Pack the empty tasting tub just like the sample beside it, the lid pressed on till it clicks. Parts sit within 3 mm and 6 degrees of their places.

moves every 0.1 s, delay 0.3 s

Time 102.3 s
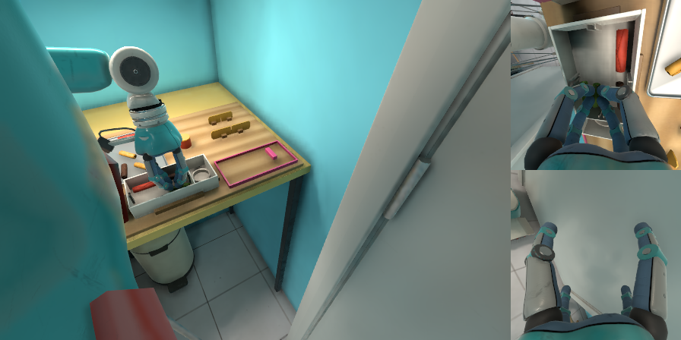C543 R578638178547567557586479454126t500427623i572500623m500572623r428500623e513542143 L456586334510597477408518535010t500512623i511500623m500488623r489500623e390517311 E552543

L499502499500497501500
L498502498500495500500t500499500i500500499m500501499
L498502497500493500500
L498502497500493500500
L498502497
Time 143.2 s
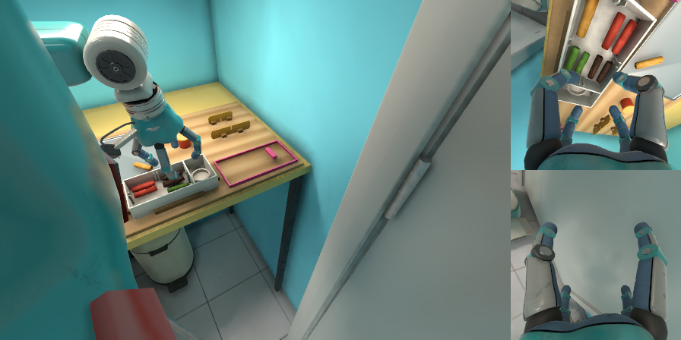C543 R578638178547567557586479454126t500427623i572500623m500572623r428500623e513542142 L457576342507598518403511479066t500540623i540500623m500460623r461500623e387515310 E552543

L501502507503487475500
L500502505502492485500
L501502504501497495500
L502503502
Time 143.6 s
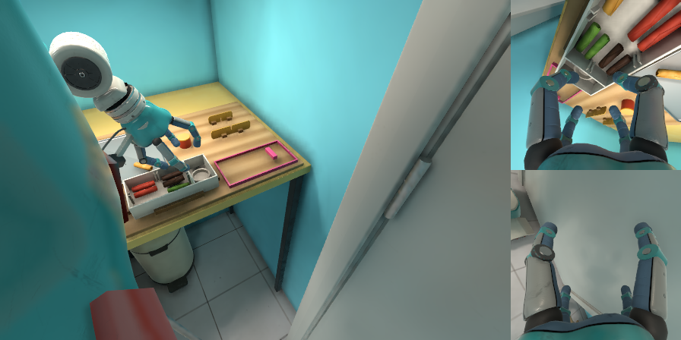C543 R578638178547567557586479454126t500427623i572500623m500572623r428500623e513542142 L459577345538589524420545461066t500540623i540500623m500460623r460500623e381515294 E552543

L501503501500500500500
hold
hold
L501499500
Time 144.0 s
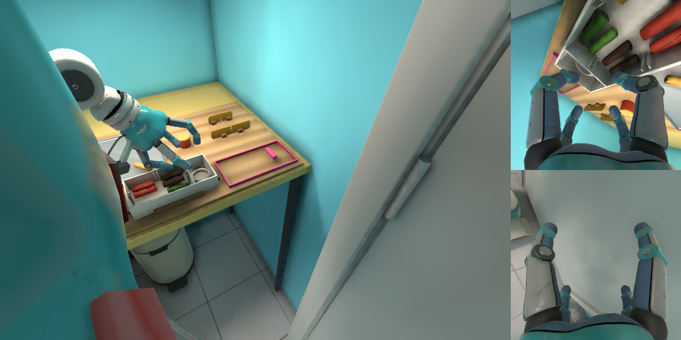C543 R578638178547567557586479454126t500427623i572500623m500572623r428500623e513542142 L460578347545585527426552457066t500540623i540500623m500460623r460500623e380516288 E552543

hold
hold
hold
L499500501500496500500
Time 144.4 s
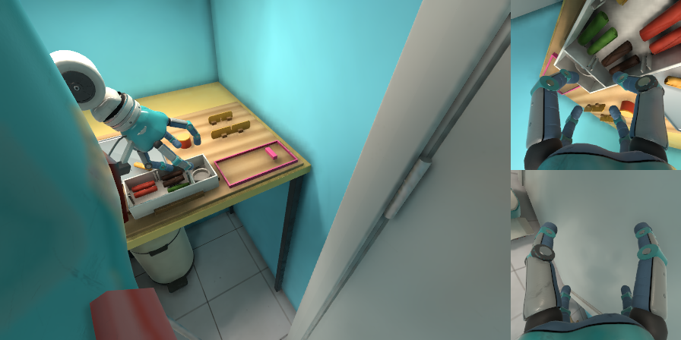C543 R578638178547567557586479454126t500427623i572500623m500572623r428500623e513542142 L460578347545585527426552457066t500540623i540500623m500460623r460500623e381516289 E552543

L499501501500492500500
L499501501500490499500
L499501501500490499500
L499502501500494500500
L500503501
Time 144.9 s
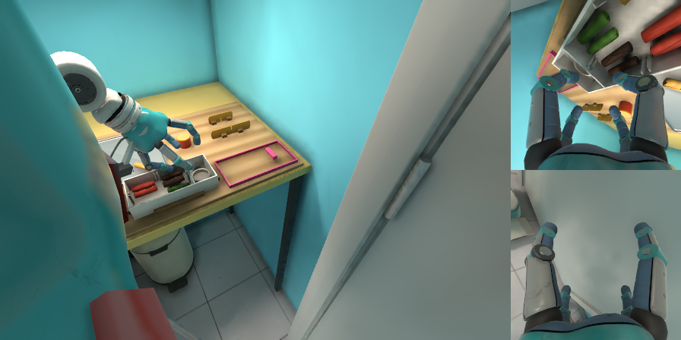C543 R578638178547567557586479454126t500427623i572500623m500572623r428500623e513542142 L460579347543585529429552453066t500540623i540500623m500460623r460500623e382518287 E552543

L500504500
L500504500
hold
hold
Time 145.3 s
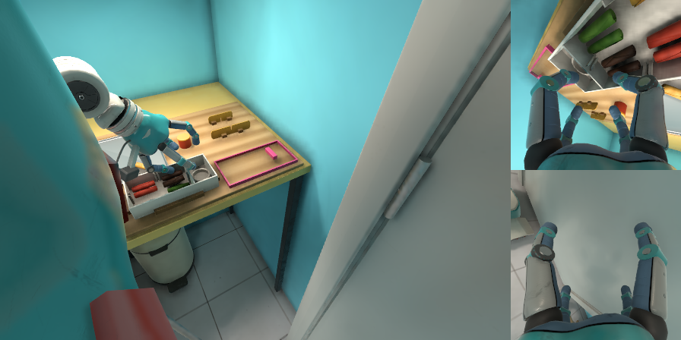C543 R578638178547567557586479454126t500427623i572500623m500572623r428500623e513542142 L459580347541585533434553447066t500540623i540500623m500460623r460500623e384521283 E552543

L500500498t500502501
L501500497
L502500496
L502500496t500503501
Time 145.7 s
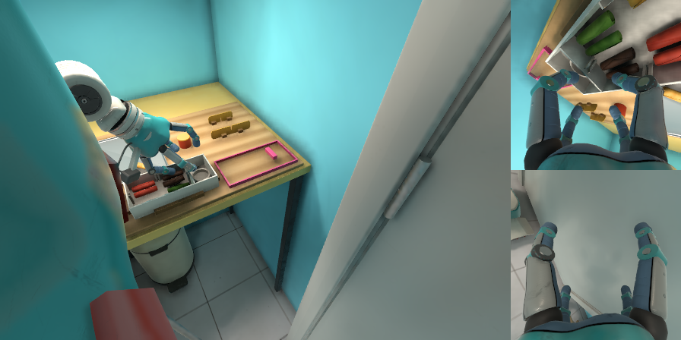C543 R578638178547567557586479454126t500427623i572500623m500572623r428500623e513542142 L459581347541585533433553447065t500538623i540500623m500460623r460500623e384522283 E552543

hold
Lt500504501
L500498500
L501495500t500504500
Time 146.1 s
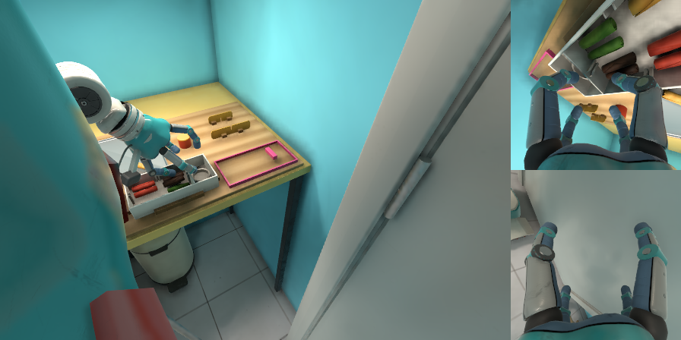C543 R578638178547567557586479454126t500427623i572500623m500572623r428500623e513542142 L460581346541585533433553447064t500538623i540500623m500460623r460500623e385522282 E552543

L500492500t500504500
L500490500t500500499
L500493500t500498500
hold
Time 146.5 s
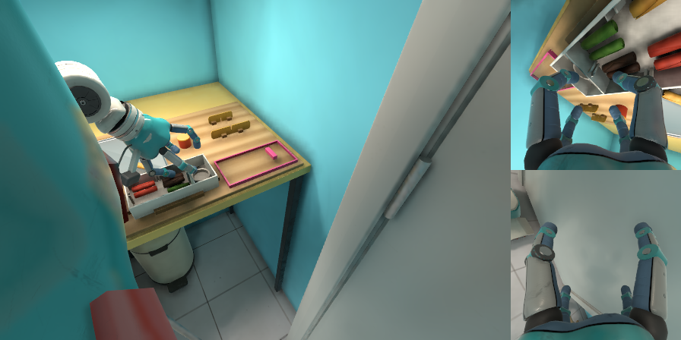C543 R578638178547567557586479454126t500427623i572500623m500572623r428500623e513542142 L460580346541585533433553447067t500541624i540500623m500460623r460500623e384522282 E552543

hold
hold
hold
L502501494
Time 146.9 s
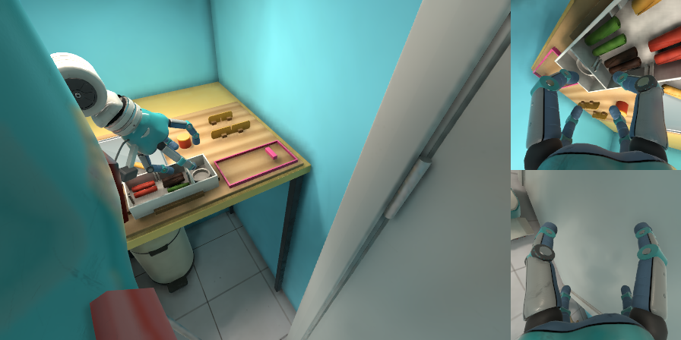C543 R578638178547567557586479454126t500427623i572500623m500572623r428500623e513542142 L460578346541585533434553447066t500540624i540500623m500460623r460500623e384521282 E552543

L503503489
L503504491
L501504497
L500504500
L500504500
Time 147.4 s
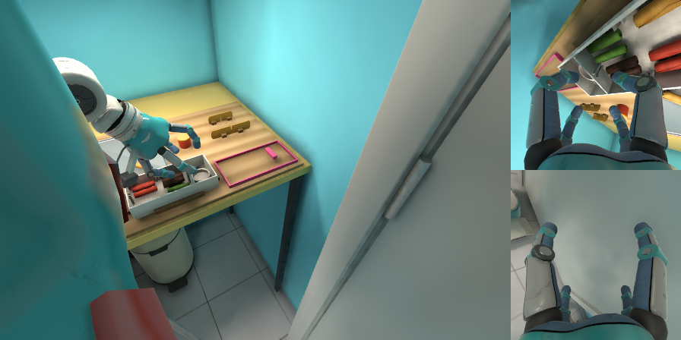C543 R578638178547567557586479454126t500427623i572500623m500572623r428500623e513542142 L461579343541585533434553447066t500540624i540500623m500460623r460500623e384522280 E552543

Le503504497
L500501500t500502500
L501500502t500503500
L501500504
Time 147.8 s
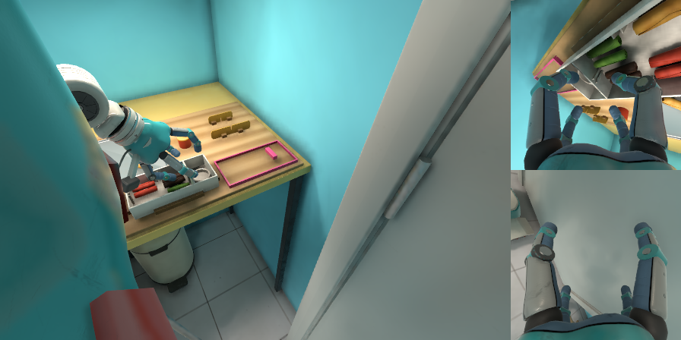C543 R578638178547567557586479454126t500427623i572500623m500572623r428500623e513542142 L461581343541585533433553447064t500538623i540500623m500460623r460500623e385522279 E552543

Lt500503500
L500500502
L500497501t500503500
L500494501
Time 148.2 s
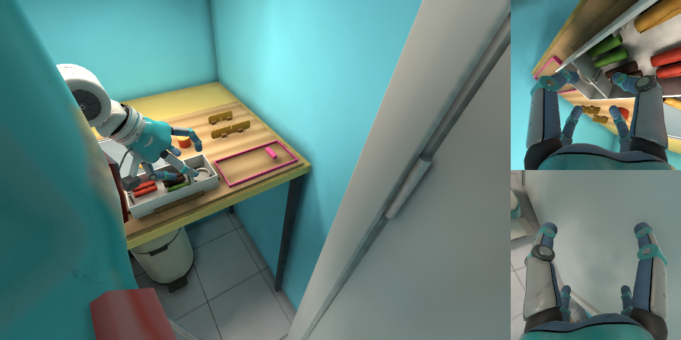C543 R578637178547567557586479454126t500427623i572500623m500572623r428500623e513542142 L461581343541585533433553447065t500539623i540500623m500460623r460500623e385523279 E552543

L500491500
L500491500t500499500
L500493500
hold
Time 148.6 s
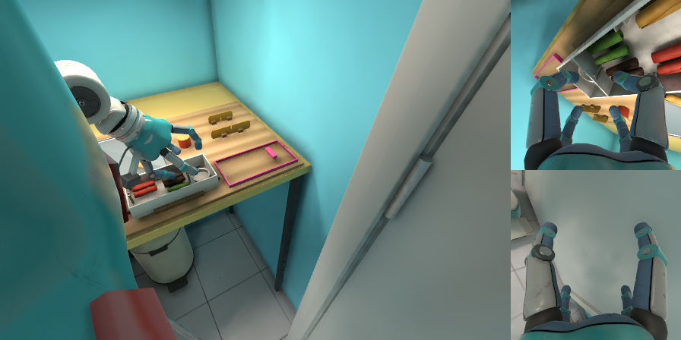C543 R578637178547567557586479454126t500427623i572500623m500572623r428500623e513542142 L461579344541585533433553447067t500541623i540500623m500460623r460500623e385523280 E552543

hold
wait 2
L500500497501495499500
L500501494502491497500
L499502492502489497500
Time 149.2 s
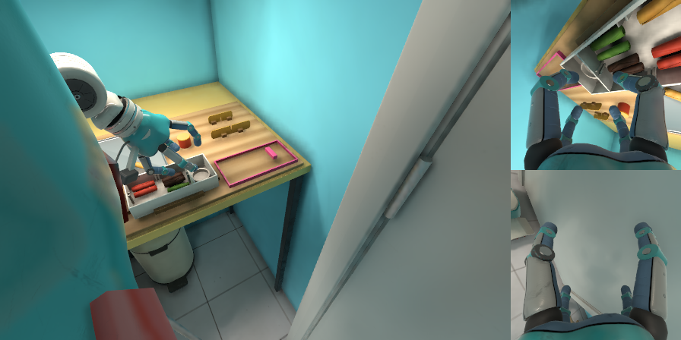C543 R578637178547567557586479454126t500427623i572500623m500572623r428500623e513542142 L461577344541585533434553447066t500540623i540500623m500460623r460500623e385522280 E552543

L499502492502490497500
L500503495502494498500
L500505499
L500505500
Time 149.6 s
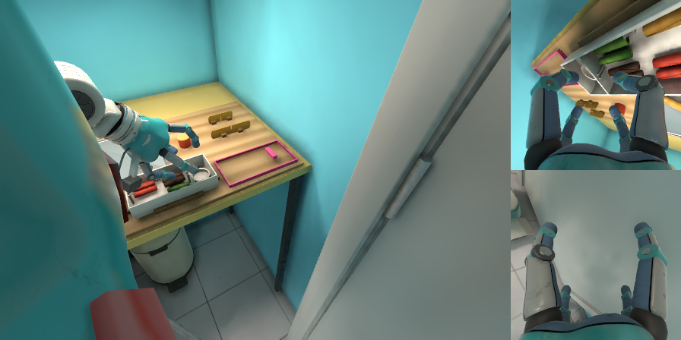C543 R578637178547567557586479454126t500427623i572500623m500572623r428500623e513542142 L461578342540583539441556441066t500540623i540500623m500460623r460500623e387525272 E552543

L500504501
hold
L500500500
hold
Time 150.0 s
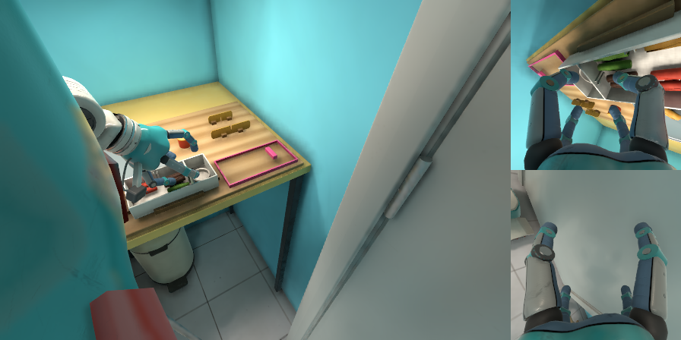C543 R578637178547567557586479454126t500427623i572500623m500572623r428500623e513542142 L461580341539582543445558439066t500540623i540500623m500460623r460500623e390527268 E552543

L499500501
L499500502
L499499502
hold
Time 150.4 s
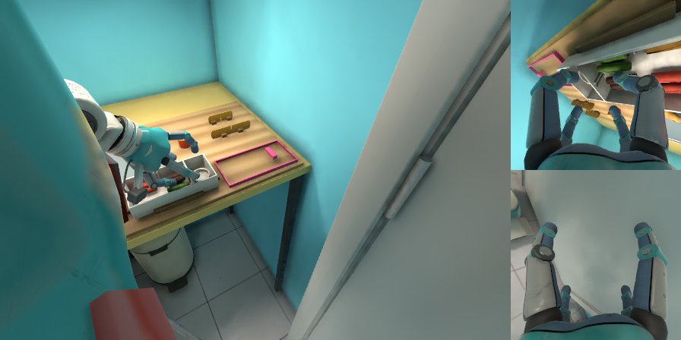C543 R578637178547567557586479454126t500427623i572500623m500572623r428500623e513542142 L461581341539582543445558440066t500540623i540500623m500460623r460500623e390527268 E552543

hold
L500496500
L500493500
L500490500
